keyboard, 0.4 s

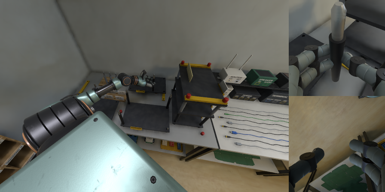R 344 730 -137, 17 98 -2, -61 13 78, 36, tips 0 -27 145, 12 26 147, -12 26 147. L 63 514 566, 79 46 41, 44 4 -90, 10, tips 0 14 143, 12 -14 146, -12 -12 144. Base. Head 40 50. Camera 1542, 0 77 64, 100 0 0

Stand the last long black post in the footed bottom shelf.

L> d39 f23 s102 e8 l1 x10
